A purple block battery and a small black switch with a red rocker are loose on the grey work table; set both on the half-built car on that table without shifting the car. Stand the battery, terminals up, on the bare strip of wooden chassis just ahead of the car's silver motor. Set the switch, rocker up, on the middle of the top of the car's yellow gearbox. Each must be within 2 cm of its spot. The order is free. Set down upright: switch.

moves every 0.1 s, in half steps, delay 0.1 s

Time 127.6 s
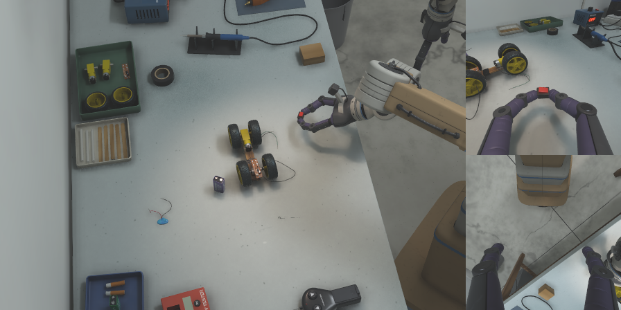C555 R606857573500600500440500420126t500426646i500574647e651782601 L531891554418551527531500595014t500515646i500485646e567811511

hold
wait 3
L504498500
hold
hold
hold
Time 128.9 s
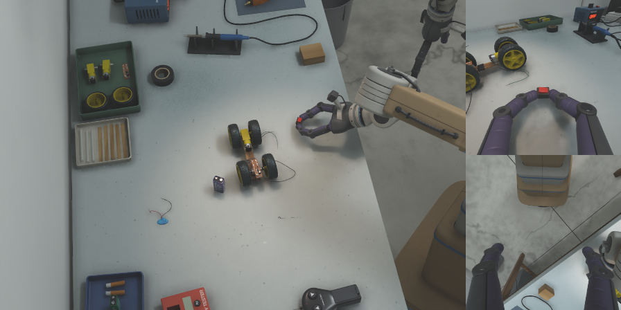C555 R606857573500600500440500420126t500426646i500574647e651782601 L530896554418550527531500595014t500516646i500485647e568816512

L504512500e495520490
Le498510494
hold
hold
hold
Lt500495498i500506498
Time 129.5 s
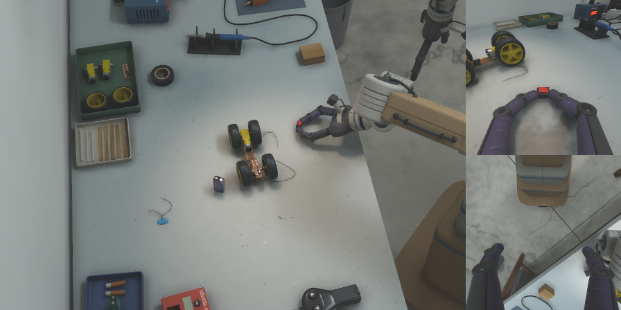C555 R606857573500600500440500420126t500426646i500574647e651782601 L530900554418550527532500595014t500516646i500485647e567820511

Lt500498499i500502499
Lt500501500i500499500
L504496500498500498500t500503500i500497500
L502494500495500488500t500505500i500495500e488484479
L500492500492500479500t500510500i500491500e475476458
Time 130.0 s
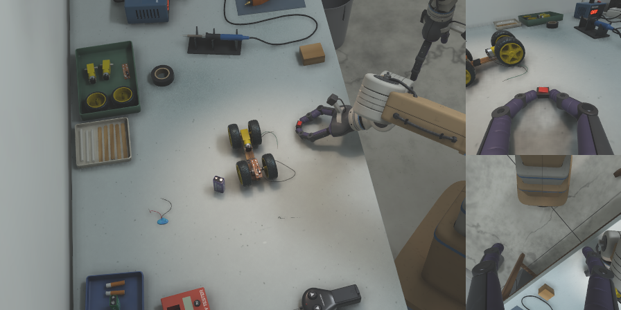C555 R606857573500600500440500420126t500426646i500574647e651783601 L530900554419552527532500595019t500518646i500482647e567820511

L498492500492500473500t500508500i500493500e474474452
L498492502492500471500e481478457
L498490502492500471500t500501500e485480463
L498492502490500471500
L498492502490502471500
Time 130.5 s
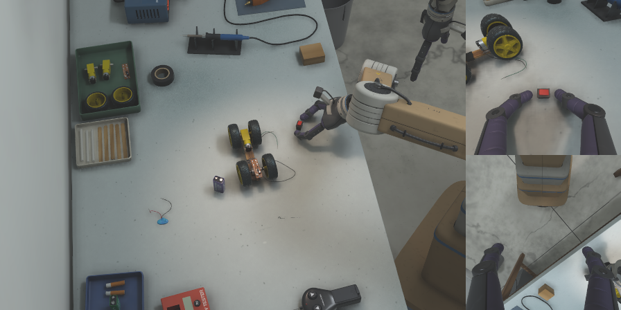C555 R606857573500600500440500420126t500426646i500574647e651782601 L530899554432570522531500595035t500526646i500474647e562814501

L498494502492502473500
L498496500495500482500
L502496500
hold
hold
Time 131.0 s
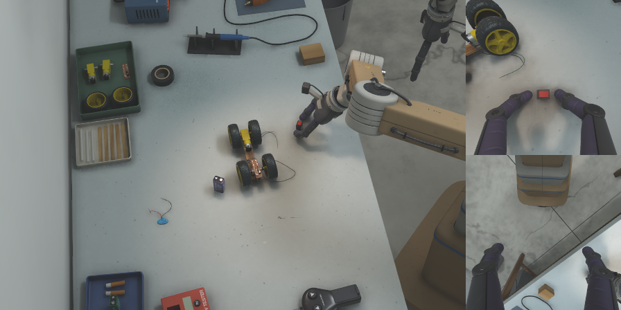C555 R606857573500600500440500420126t500426646i500574647e651782601 L529899555447583518532500595035t500526646i500474647e561811498

L502496500t500494500i500506500
L500496500t500488500i500512500
Lt500491500i500509500
Lt500495498i500509497
Lt500490496i500515494
Lt500487495i500519492
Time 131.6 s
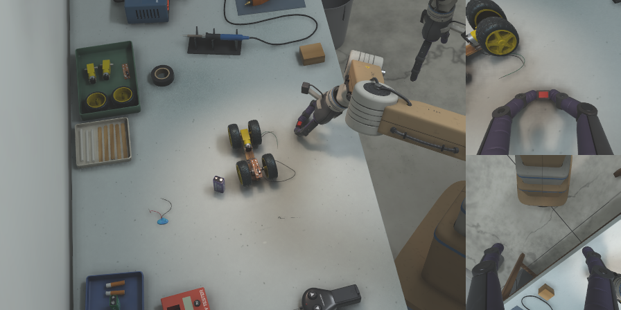C555 R606857573500600500440500420126t500426646i500574647e651782601 L529899555447583518532500595016t500517646i500483647e561811498

Lt500487495
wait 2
L502494500
L500478500
L498456498500498500500
L494432496500488500500
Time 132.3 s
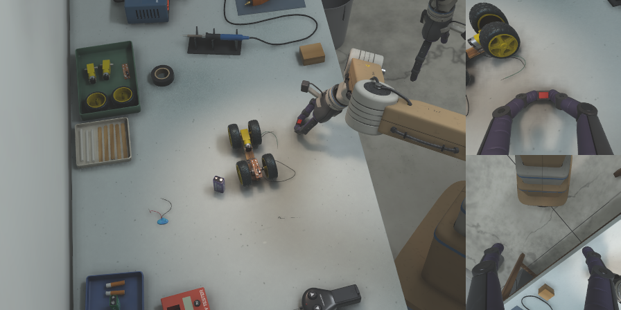C555 R606857573500600500440500420126t500426646i500574647e651782601 L528896555447583518531500595013t500515645i500485646e561810497

L486412495500476500500
L465416487500468500500
L438430479500464500500
L418460472498460500500
L409484469498462500500
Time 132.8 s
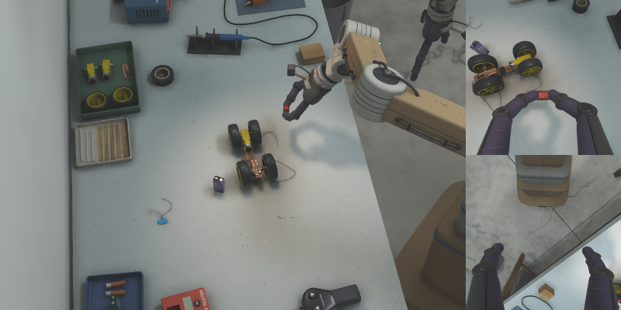C555 R607857573500600500440500420126t500426646i500574647e651782601 L520879552445583506510499599013t500515645i500485646e563800499

L411498469500466502500
L418504470500470502500
L434506475500478502500
L459504485500490504500
L481502491
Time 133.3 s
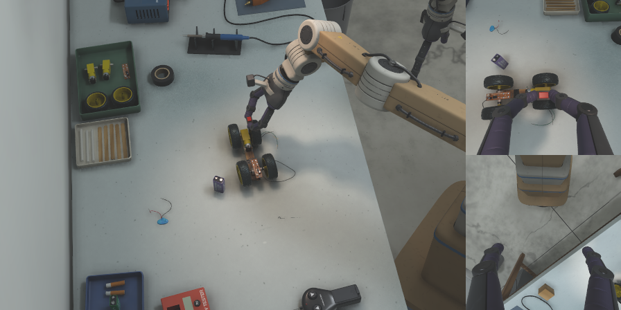C555 R606857573500600500440500420126t500426646i500574647e651782601 L497879544447584489480500598013t500515645i500485646e567808511

hold
hold
hold
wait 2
L508496497
hold
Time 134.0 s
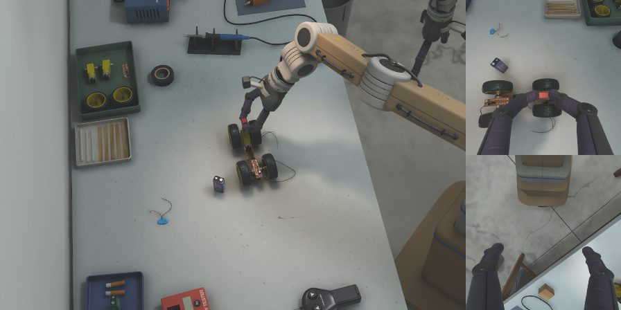C555 R606857573500600500440500420126t500426646i500574647e651782601 L494879543445583489480500598013t500515645i500485646e568810513

hold
L506512496500498500500
L504528496
L504536496500498500500
L506530498
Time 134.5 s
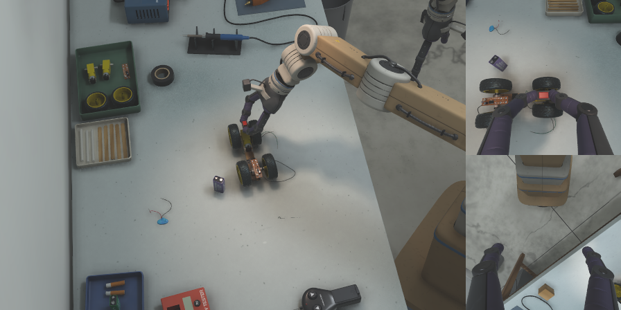C555 R606857573500600500440500420126t500426646i500574647e651782601 L494883543446583488479500598013t500515645i500485646e569812513

L506522500
L506512498
hold
hold
hold
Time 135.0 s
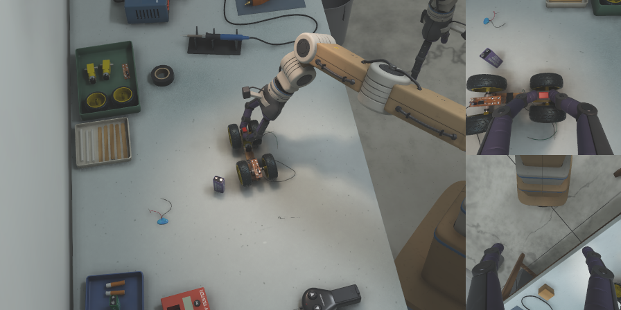C555 R606857573500600500440500420126t500426646i500574647e651782601 L493888543446583488478500598013t500515645i500485646e570817515

hold
hold
L508496495
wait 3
Lt500494498i500509497
Lt500501500i500501500
Lt500502500i500498500
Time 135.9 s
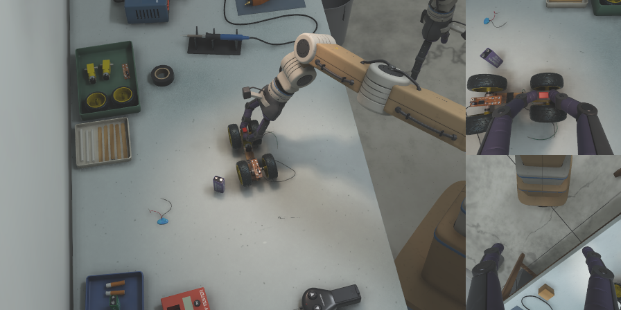C555 R606857573500600500440500420126t500426646i500574647e651782601 L494888543446583488478500598014t500516645i500485646e569816514

L506494496t500504500i500496500
L506480496t500507500i500492500
L506462494500502500500t500507500i500492500
L501448484500510498500i500495500
L494444468500518496500
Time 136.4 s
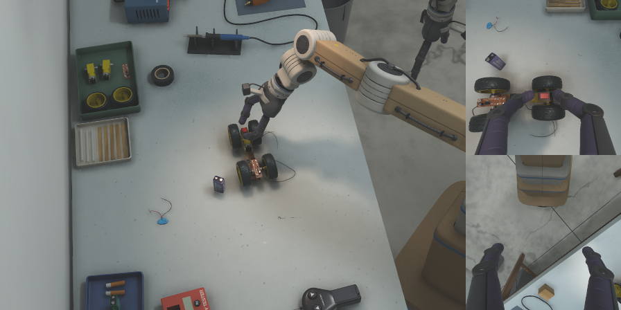C555 R606857573500600500440500420126t500426646i500574647e651782601 L493884542446583489480500598031t500524646i500477646e568813513

L484458451499526492500
L477474438499532492500i500499501
L477490434499534492500
L475498434499534490500
L475502436499534490500
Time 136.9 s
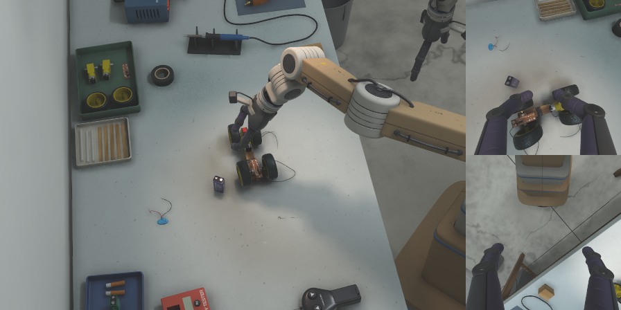C555 R606857573500600500440500420126t500426646i500574647e651782601 L488877530449586501503501600034t500525646i500475647e560803490

L475502434499534492500
L475502436499534492500
L475502438499532492500
L480504449500522494500
L487502463500512498500
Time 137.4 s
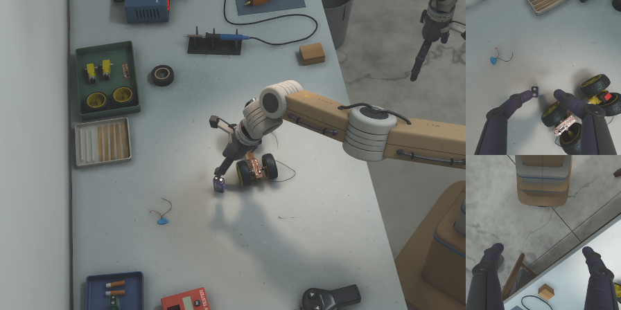C555 R606857573500600500440500420126t500426646i500574647e651782601 L480878513459590514534500594034t500525646i500475647e557804477

L497500482
hold
hold
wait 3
L504496502
hold
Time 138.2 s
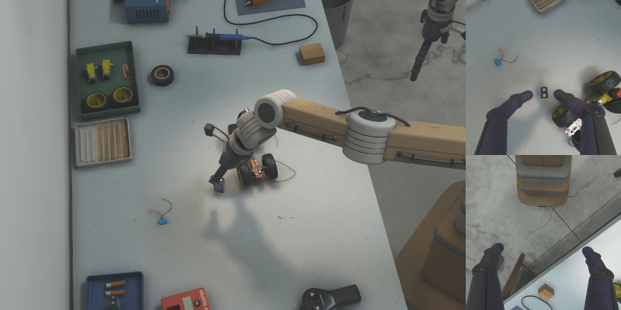C555 R606857573500600500440500420126t500426646i500574647e651782601 L478879508461591516539500592034t500525646i500475647e557805476

hold
L506496502
hold
L506500500
L506516500
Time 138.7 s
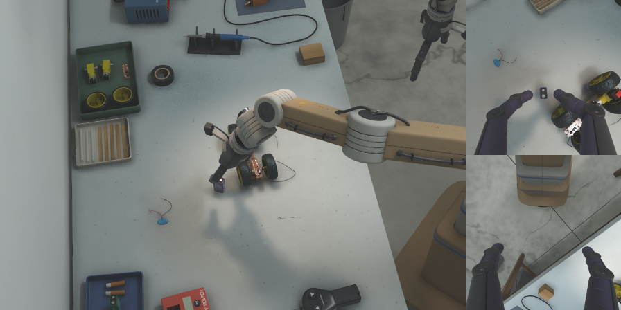C555 R606857573500600500440500420126t500426646i500574647e651782601 L478879509461591516539500592034t500525646i500475647e557805476

L504532500
L504542500
L504544500
L506534500
L506520500
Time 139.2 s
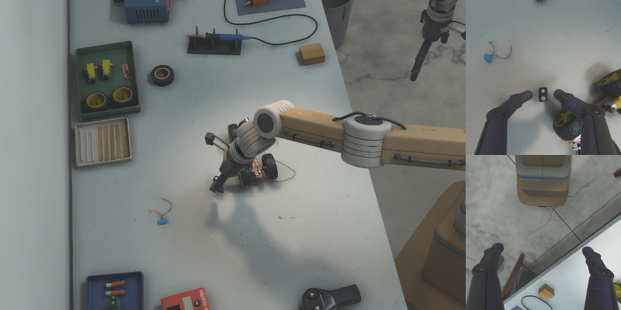C555 R606857573500600500440500420126t500426646i500574647e651782601 L478890508461591516539500592034t500525646i500475647e556811477

L506506500
L506500500
L506496500500498500500
hold
hold
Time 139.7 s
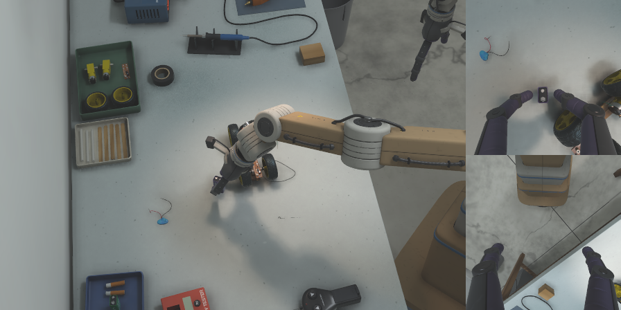C555 R606857573500600500440500420126t500426646i500574647e651782601 L478892509461591516538500592034t500525646i500475647e556813477

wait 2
L504496498t500489501i500513500
hold
Lt500492500i500508499
Lt500495498i500508497
Lt500491496i500514494
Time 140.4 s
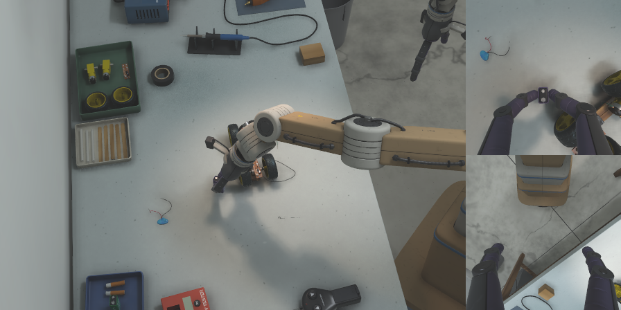C555 R606857573500600500440500420126t500426646i500574647e651782601 L478892508461591516538500593014t500516647i500485647e556813478

L504494500t500487494i500520491
hold
L506492500
L508476499
L510456503500498500500
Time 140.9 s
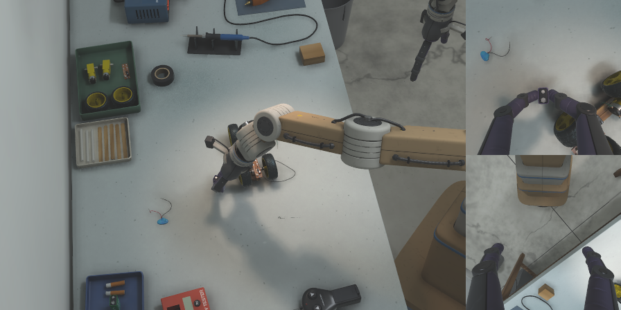C555 R606857573500600500440500420126t500426646i500574647e651782601 L478891508461591516538500593011t500514645i500486646e556813478

L513434507500486500500
L515422511500472500500
L524422522500464500500
L535432534500460500500
L546456547500460500500
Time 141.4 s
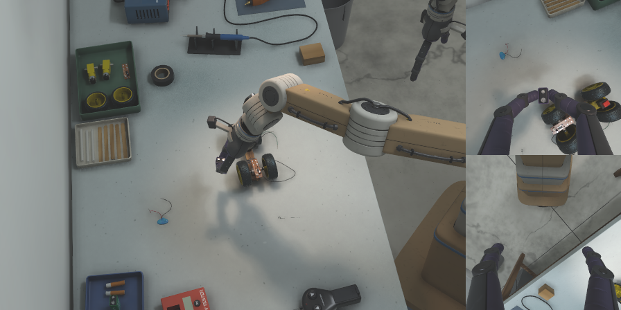C555 R606857573500600500440500420126t500426646i500574647e651782601 L481874512458590508518500598011t500514645i500486646e558803479

L554478556500460500500
L559498562498462498500
L559508560498464498500
L548514547500474500500
L532516530500484500500
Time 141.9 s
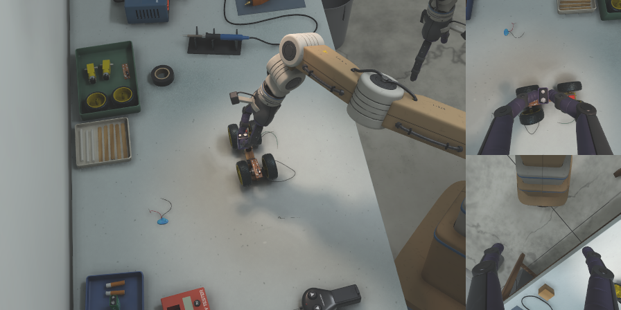C555 R606857573500600500440500420126t500426646i500574647e651782601 L494871527458591493483500599011t500514645i500486646e561800494

L519510513
hold
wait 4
L504496498
hold
hold
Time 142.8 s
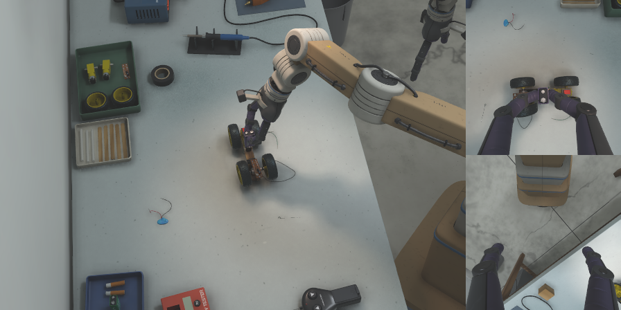C555 R606857573500600500440500420126t500426646i500574647e651782601 L496874529459591491479500598011t500514645i500486646e562801498

hold
L504510498
L504526498
L504538498500500498500
L504540500
L506534500
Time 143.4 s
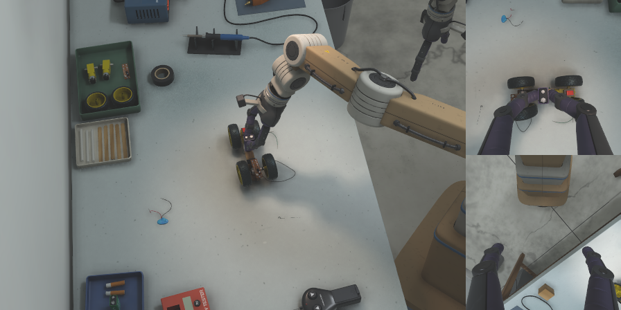C555 R606857573500600500440500420126t500426646i500574647e651782601 L496878529459591491479500598011t500514645i500486646e562804498

L506526500
L506516500
L504510500
hold
hold
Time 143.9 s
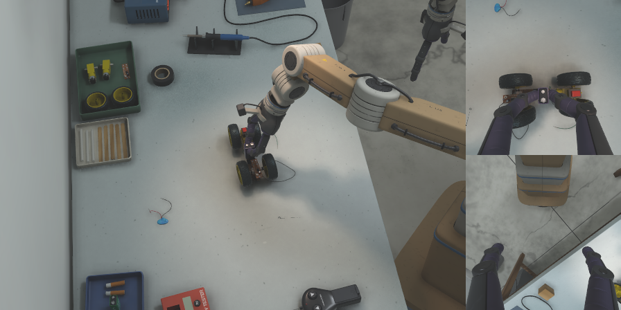C555 R606857573500600500440500420126t500426646i500574647e651782601 L496887529460591491479500598011t500514645i500486646e561809499

hold
L506496498t500494498i500510497
L506498498t500499500i500501500
Lt500502500i500498500
L504496500t500504500i500496500
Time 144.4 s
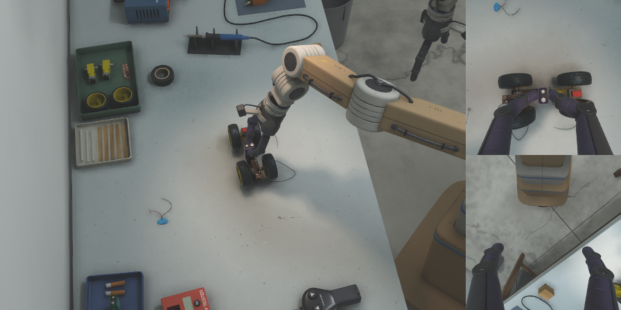C555 R606857573500600500440500420126t500426646i500574647e651782601 L496887529460591491479500598012t500515646i500486647e561809498

L504482498t500506500i500494500
L506464498t500506500i500494500
L510442497t500503500i500496500
L516426497t500501500
L523414492
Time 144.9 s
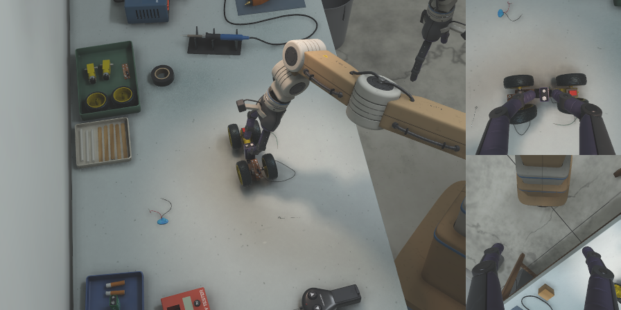C555 R606857573500600500440500420126t500426646i500574647e651782601 L497880529459591492479500598026t500522646i500479647e561805497

L533414489e511440489
L537416487e517432487
L537428487e519440489
L529444490e516458495
L521464492e512472503
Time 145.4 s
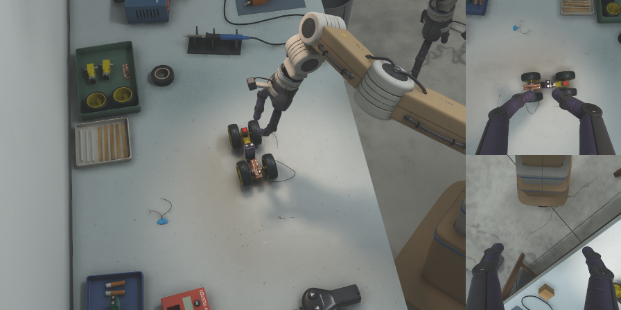C555 R606857573500600500440500420126t500426646i500574647e651782601 L504859527459591492479499598027t500522646i500478647e565788491

L512482497e507490508
L506492500
hold
hold
hold
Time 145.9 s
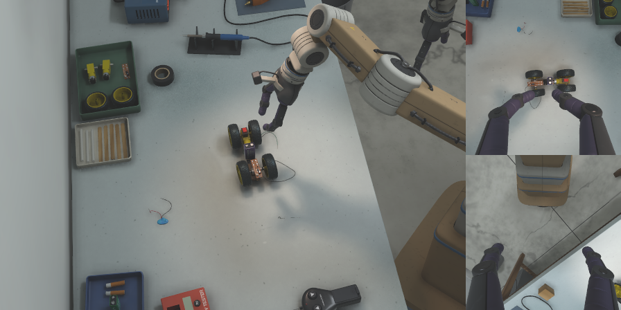C555 R606857573500600500440500420126t500426646i500574647e651782601 L506854526460591491479500598027t500522646i500478647e566784490

hold
hold
hold
hold
hold
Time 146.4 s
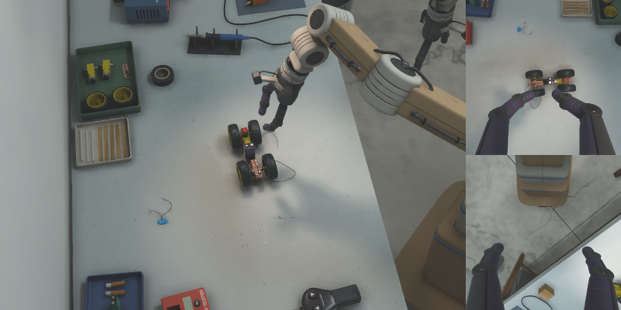C555 R606857573500600500440500420126t500426646i500574647e651782601 L506854526460591491479500598027t500522646i500478647e566784490

done
